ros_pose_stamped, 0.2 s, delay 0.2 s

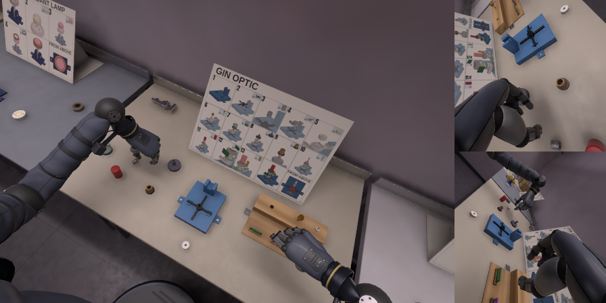R 453 -193 1032, 32 37 -87, 6 91 40, 18, tips 15 24 125, 15 71 125, 6 43 74, -10 40 66, -21 39 60. L 469 307 956, 2 24 -97, -31 92 22, 18, tips 15 -24 124, 15 -69 125, 6 -44 75, -10 -40 66, -22 -39 60. Camera 216 -89 1647, 53 22 -82, 53 -84 12
right_pose: {position: {x: 0.4525, y: -0.1932, z: 1.0322}, orientation: {x: 0.063, y: 0.966, z: 0.199, w: 0.153}}
right_gripper: {position: 0.0184}
right_thumb: {thumb_x: 0.0152, thumb_y: 0.0237, thumb_z: 0.1248}
right_index: {index_x: 0.0154, index_y: 0.0707, index_z: 0.1255}
right_middle: {middle_x: 0.0058, middle_y: 0.0433, middle_z: 0.0744}
right_ring: {ring_x: -0.0098, ring_y: 0.0402, ring_z: 0.0658}
right_little: {little_x: -0.0212, little_y: 0.0387, little_z: 0.0597}
left_pose: {position: {x: 0.4694, y: 0.3068, z: 0.9564}, orientation: {x: -0.156, y: 0.981, z: 0.117, w: 0.027}}
left_gripper: {position: 0.0178}
left_thumb: {thumb_x: 0.0148, thumb_y: -0.0237, thumb_z: 0.1244}
left_index: {index_x: 0.0154, index_y: -0.0692, index_z: 0.1252}
left_middle: {middle_x: 0.0063, middle_y: -0.0438, middle_z: 0.0747}
left_ring: {ring_x: -0.0101, ring_y: -0.0403, ring_z: 0.0660}
left_little: {little_x: -0.0216, little_y: -0.0389, little_z: 0.0596}

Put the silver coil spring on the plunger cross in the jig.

right_pose: {position: {x: 0.4527, y: -0.1932, z: 1.0321}, orientation: {x: 0.063, y: 0.966, z: 0.199, w: 0.153}}
right_gripper: {position: 0.0181}
right_thumb: {thumb_x: 0.0153, thumb_y: 0.0231, thumb_z: 0.1248}
right_index: {index_x: 0.0155, index_y: 0.0702, index_z: 0.1254}
right_middle: {middle_x: 0.0057, middle_y: 0.0434, middle_z: 0.0745}
right_ring: {ring_x: -0.0099, ring_y: 0.0402, ring_z: 0.0658}
right_little: {little_x: -0.0209, little_y: 0.0387, little_z: 0.0597}
left_pose: {position: {x: 0.4760, y: 0.3340, z: 0.9533}, orientation: {x: -0.041, y: 0.992, z: 0.095, w: -0.075}}
left_gripper: {position: 0.0179}
left_thumb: {thumb_x: 0.0148, thumb_y: -0.0245, thumb_z: 0.1244}
left_index: {index_x: 0.0153, index_y: -0.0694, index_z: 0.1252}
left_middle: {middle_x: 0.0063, middle_y: -0.0437, middle_z: 0.0747}
left_ring: {ring_x: -0.0101, ring_y: -0.0403, ring_z: 0.0656}
left_little: {little_x: -0.0212, little_y: -0.0389, little_z: 0.0594}
